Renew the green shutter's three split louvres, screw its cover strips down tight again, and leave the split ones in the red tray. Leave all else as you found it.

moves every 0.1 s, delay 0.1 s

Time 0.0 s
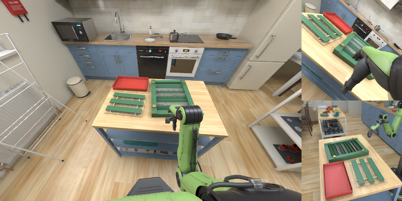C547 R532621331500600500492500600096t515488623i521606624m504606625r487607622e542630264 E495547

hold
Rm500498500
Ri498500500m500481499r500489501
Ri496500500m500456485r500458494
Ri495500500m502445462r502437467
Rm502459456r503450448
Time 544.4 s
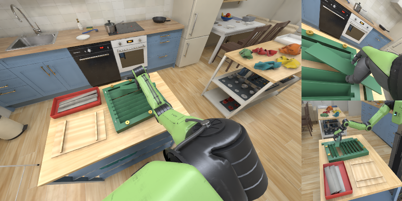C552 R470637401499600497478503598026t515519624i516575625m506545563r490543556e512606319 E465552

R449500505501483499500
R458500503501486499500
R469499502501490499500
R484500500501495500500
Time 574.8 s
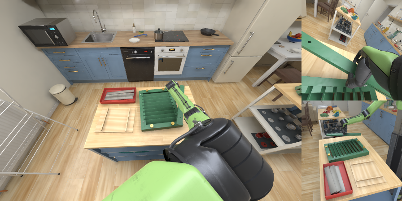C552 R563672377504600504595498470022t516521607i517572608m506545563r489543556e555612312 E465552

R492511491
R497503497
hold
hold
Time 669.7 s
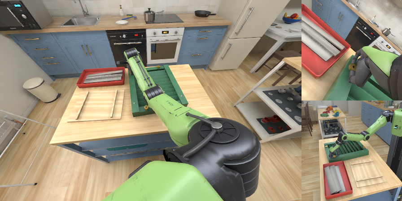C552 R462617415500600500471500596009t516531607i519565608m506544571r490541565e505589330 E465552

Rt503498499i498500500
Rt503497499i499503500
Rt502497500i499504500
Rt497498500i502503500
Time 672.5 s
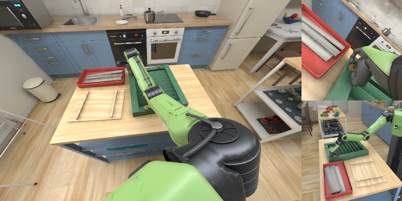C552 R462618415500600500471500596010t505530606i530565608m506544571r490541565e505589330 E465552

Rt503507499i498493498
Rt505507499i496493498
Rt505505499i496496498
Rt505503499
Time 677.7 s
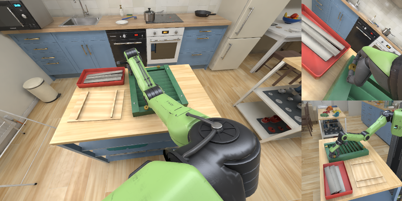C552 R462618415500600500471500596010t518530606i517565608m506544571r490541565e505589330 E465552

Rt501497500
Rt495498500i504502500
Rt489500500i509499500
Rt486502500i513496500
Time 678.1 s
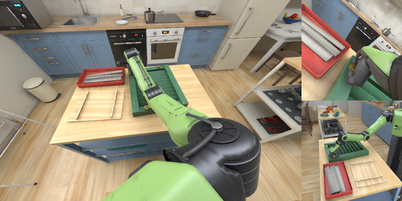C552 R462618414500600500471500596014t514527606i522569608m506544571r490541565e505589330 E465552

Rt489504500i509495500
Rt496505500i504494499
Rt502507499i498493498
Rt505508499i496493498
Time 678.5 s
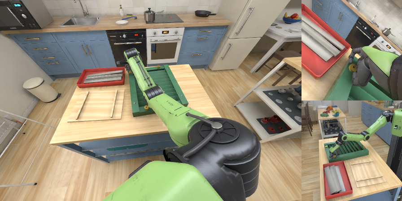C552 R462618415500600500471500596006t505532606i530561607m506544571r490541565e505589330 E465552

Rt505505499i496495499
Rt505504499
Rt505503498i496497498
Rt506503498i495498498
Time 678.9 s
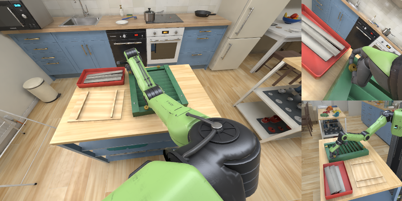C552 R462618415500600500471500596004t507533607i528560608m506544571r490541565e505589330 E465552

Rt508502498i495498498
Rt508502498i494497498
Rt508502498i494496498
Rt507503497
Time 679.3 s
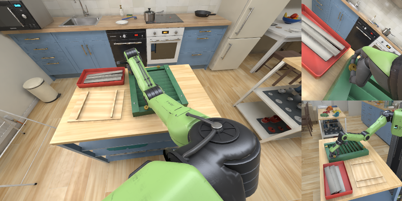C552 R462618415500600500471500596008t514532607i521565608m506544571r490541565e505589330 E465552

Rt506504497
Rt504498499i499500500
Rt503497499i499503500
Rt502497499i499504499
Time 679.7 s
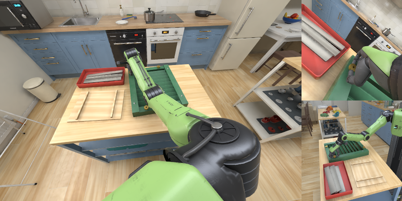C552 R462618415500600500471500596011t519529606i518566608m506544571r490541565e505589330 E465552

Rt497498499i502503499
Rt491500500i508501500
Rt486502500i512497500
Rt487503500i511495500
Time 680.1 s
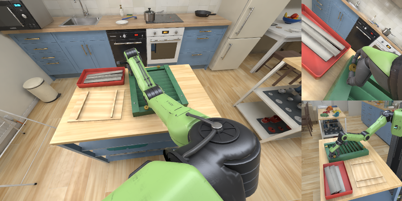C552 R462618414500600500471500596014t511528606i525568608m506544571r490541565e505589330 E465552

Rt493504500i505494500
Rt500506500i500494499
Rt504507499i496493498
Rt506506499i496494498
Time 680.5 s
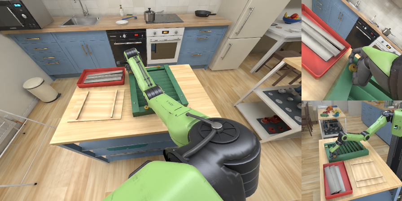C552 R462618415500600500471500596004t505533606i529560607m506544571r490541565e505589330 E465552

hold
Rt505503499i497497499
Rt506503498i496498498
Rt507502498i495498498
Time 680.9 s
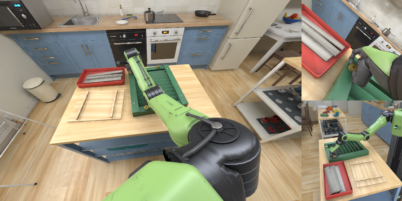C552 R462618415500600500471500596005t508533606i527561608m506544571r490541565e505589330 E465552

Rt508502498i494497498
Rt508502498i494496498
Rt508502497i495495498
Rt507503497i497495498
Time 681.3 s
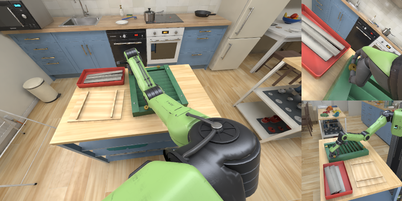C552 R462618415500600500471500596008t515532607i519565608m506544571r490541565e505589330 E465552

Rt504498499i498499500
Rt503498499i499502500
Rt502497499i499504499
Rt499498499i500503499
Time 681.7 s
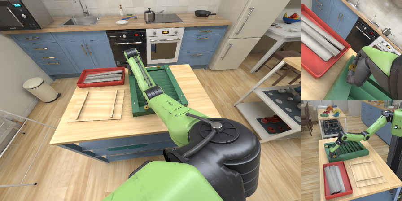C552 R462618415500600500471500596012t519529606i517567608m506544571r490541565e505589330 E465552

Rt493499500i505502500
Rt488501500i511498500
Rt486502500i513496500
Rt491504500i509495500
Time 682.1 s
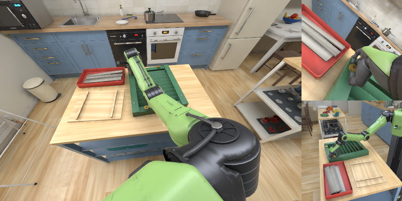C552 R462618414500600500471500596012t508528606i528567608m506544571r490541565e505589330 E465552

Rt497505500i502494499
Rt503507500i497493499
Rt505507499i495493498
Rt505505499
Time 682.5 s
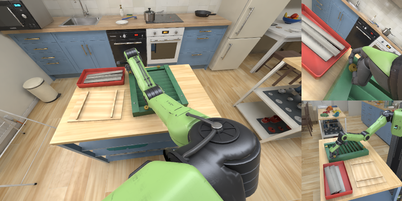C552 R462618415500600500471500596004t506534606i529560607m506544571r490541565e505589330 E465552

Rt505504499i497497499
Rt505503498i496497498
Rt507503498i495498498
Rt508502498i495498498
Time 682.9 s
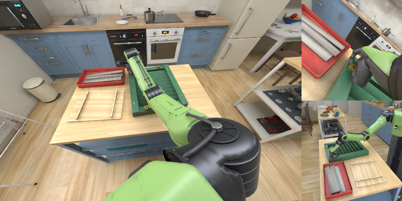C552 R462618415500600500471500596005t508533607i526562608m506544571r490541565e505589330 E465552

Rt509502498i495497498
Rt508502497i495496498
Rt507503497i496495498
Rt506504497
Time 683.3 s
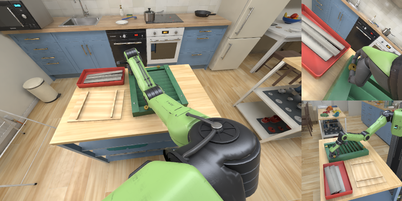C552 R462618414500600500471500596009t516531607i519565608m506544571r490541565e505589330 E465552

Rt503498499i499500500
Rt502497499i499504500
Rt501497500
Rt496498500i503503500
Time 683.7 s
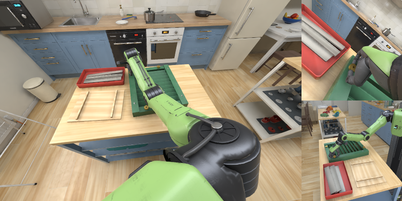C552 R462618415500600500471500596013t519528606i517568608m506544571r490541565e505589330 E465552

Rt490500500i508500500
Rt486502500i512496500
Rt488503500i511495500
Rt494505500i505494499
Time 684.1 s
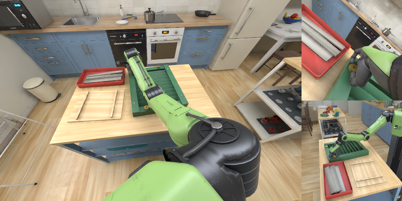C552 R462618415500600500471500596011t506529606i530566608m506544571r490541565e505589330 E465552

Rt501506499i499493498
Rt505508499i496493498
Rt506505499i496495499
hold
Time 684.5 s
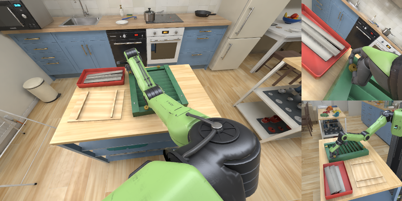C552 R462618415500600500471500596004t506534606i529560607m506544571r490541565e505589330 E465552

Rt505503499i496497499
Rt506503498i495498498
Rt507502498i494498498
Rt508502498i494497498
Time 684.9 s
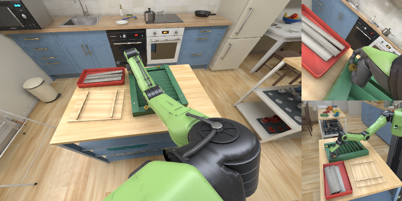C552 R462618415500600500471500596006t509533607i525563608m506544571r490541565e505589330 E465552

Rt508502497i495496498
Rt508503497i496495498
hold
Rt503498499i498500499
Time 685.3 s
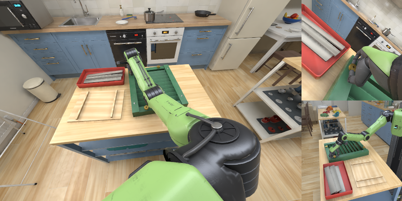C552 R462618415500600500471500596009t517531607i518565608m506544571r490541565e505589330 E465552

Rt502497499i499503500
Rt502497499i499504500
Rt499498500i501503500
Rt493499500i507501500
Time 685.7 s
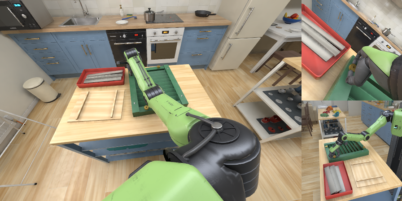C552 R462618415500600500471500596014t519528606i517569608m506544571r490541565e505589330 E465552

Rt487501500i511497499
Rt486503500i512495500
Rt492504500i507495500
Rt498506499i501494499
